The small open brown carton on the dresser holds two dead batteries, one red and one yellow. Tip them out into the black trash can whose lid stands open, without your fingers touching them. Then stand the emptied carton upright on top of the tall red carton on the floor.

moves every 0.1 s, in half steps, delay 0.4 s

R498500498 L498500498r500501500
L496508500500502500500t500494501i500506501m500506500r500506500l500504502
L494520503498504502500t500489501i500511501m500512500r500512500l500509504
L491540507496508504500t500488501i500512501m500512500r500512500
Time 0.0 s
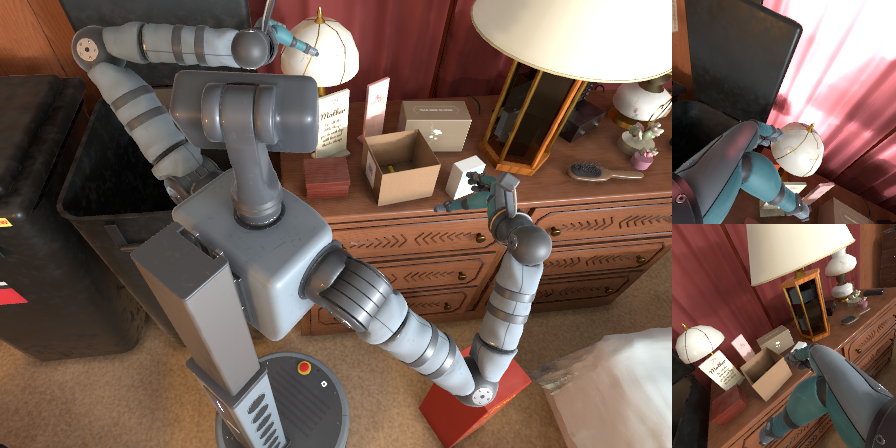C550 R566650396438553558568500573096t515488623i521606624m504606625r487607622l472604602e565680313 L482613470564550558566502425096t515512623i521394624m504394625r487393622l472396602e402594420

R498498500 L489562509493514505500t500488500i500512500m500512500r500512500l500504502
L485582512489520507500t500488500i500511500m500512500r500512500l501506503
L480596514487522509500t500488500i500510500m500512500r500512500l501511503
L479604512487522511500t500488500i500511500m500512500r500512500l500515502
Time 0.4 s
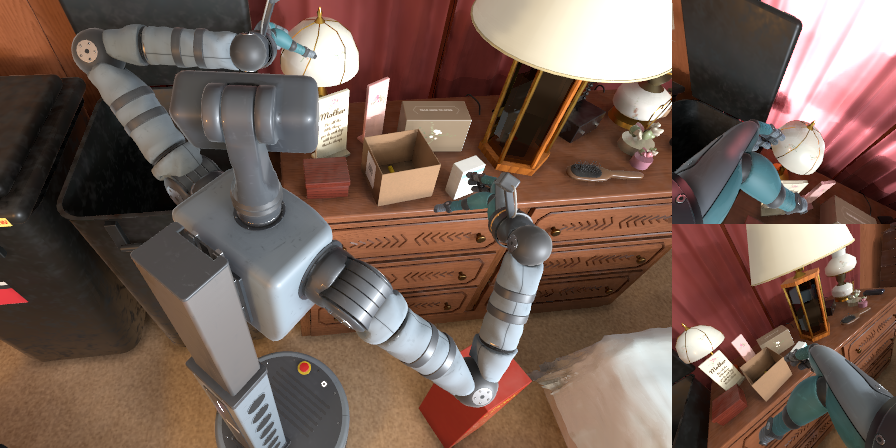C550 R566650396438553558568500573096t515488623i521606624m504606625r487607622l472604602e565680313 L482618471565552555563502423081t515501624i521406626m504405625r488405622l472404606e400597422

L477604510489522511500t500499500i500501500m500501500r500505500l500509500
L479588506491520509500t501488498i500506499m500503499r500504500l500506500
L484566502491516505500t500499500i500504500m500503500r500503500l500502500
R498500498 L490552501493512505500t500497500i500505500m500505500l500503500e518648516
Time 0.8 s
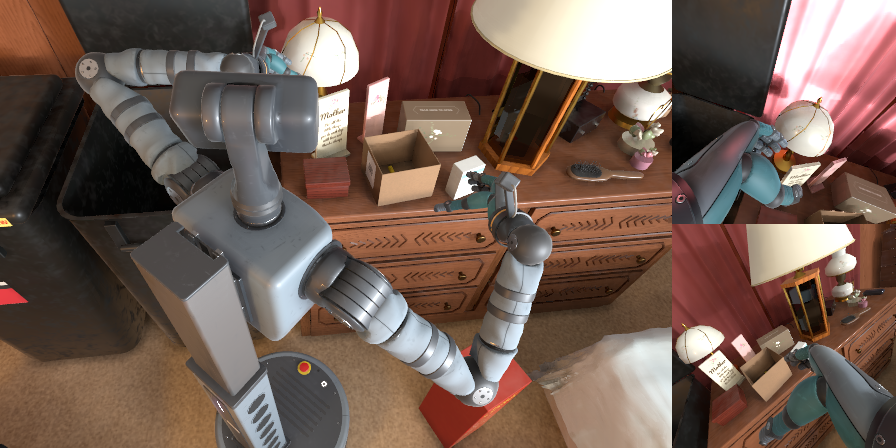C550 R566650396438553558568500573096t515488623i521606624m504606625r487607622l472604602e565680313 L478638474569561539550498413052t515487625i521420626m504420625r488420622l473416609e392616429

L490548499493512505500t500496500i500503500m500501500e520616498
L492552499493512505500t501480496i500510498m500504499e514584485
L500560502493512507500t500499500i500502500m500501500
L520556502493514507500t499506501i500497500
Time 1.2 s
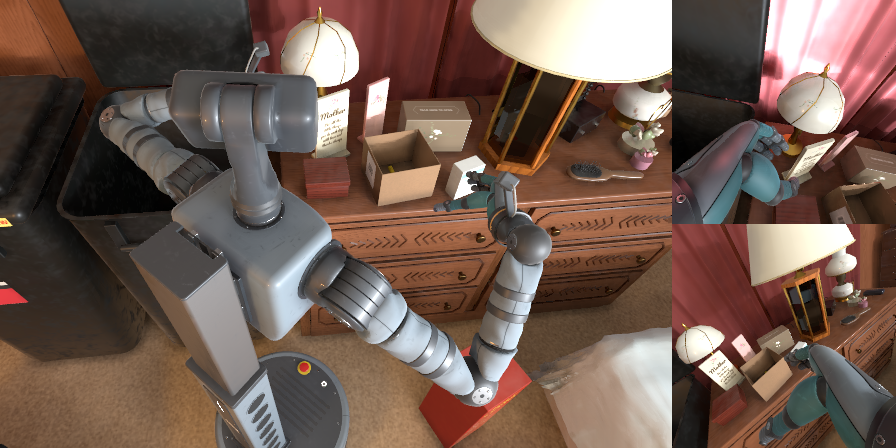C550 R565650396438553558568500573096t515488623i521606624m504606625r487607622l472604602e565680313 L475654475571566525538494408042t515482624i521425625m504424625r488425622l472422609e391651434

L540538500494510503500e514488520
L552520500496504502500i500497500e540500539
L560504501e571532546
L566496499e592542546
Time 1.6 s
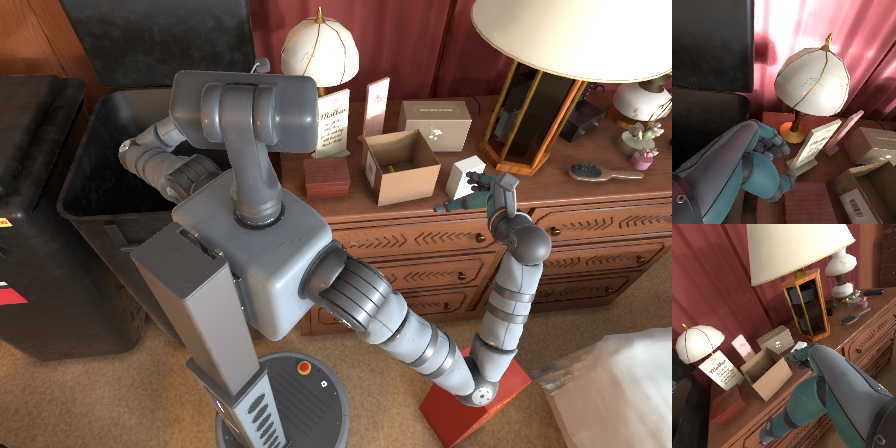C550 R565650396438553558568500573096t515488623i521606624m504606625r487607622l472604602e565680313 L477667475569571514529491405034t515476624i521428625m504426625r488425622l472423609e392663432

L571492496e592526544
L583490497
L597490498
L605490497
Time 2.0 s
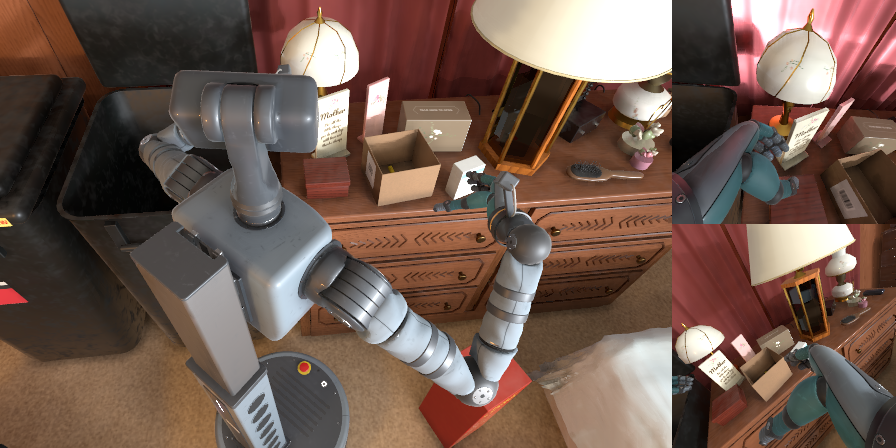C550 R565650396438553558568500573096t515488623i521606624m504606625r487607622l472604602e565680313 L490669475569571512527489404039t515480624i521426625m504425625r488425622l472423609e406668441

L605488497
L603488497
L599492501
L585502511
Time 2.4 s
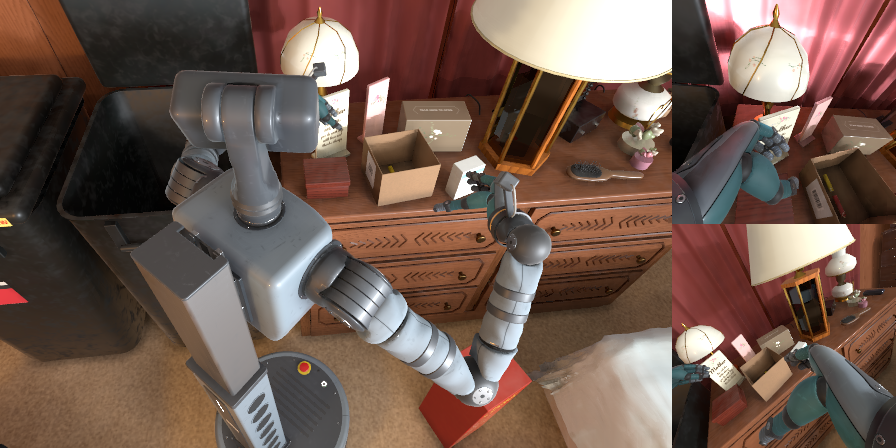C550 R565650396438553558568500573096t515488623i521606624m504606625r487607622l472604602e565680313 L510667475569572512527489404039t515480624i521426625m504425625r488425622l472423609e431671448

L566514523
L540532543
L518546558
L499552562500500498500
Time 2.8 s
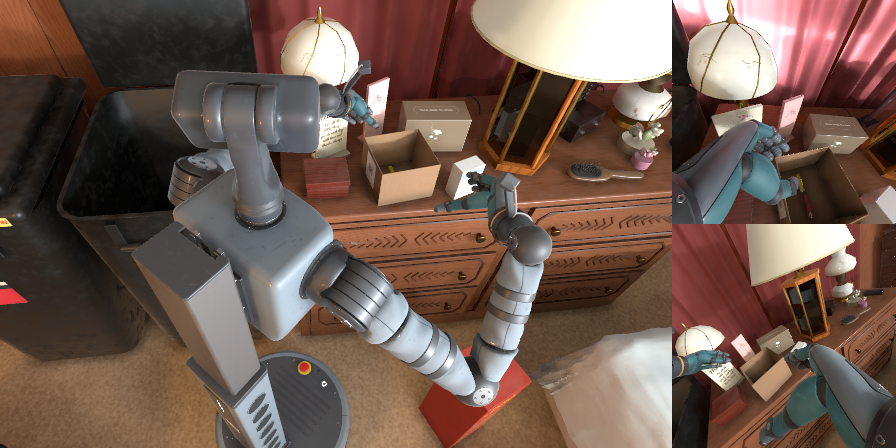C550 R566650396438553558568500573096t515488623i521606624m504606625r487607622l472604602e565680313 L533666476569572512527490404039t515480624i521426625m504425625r488425622l472423609e452669449

L490550559
L487540547
L489526531
L490514515
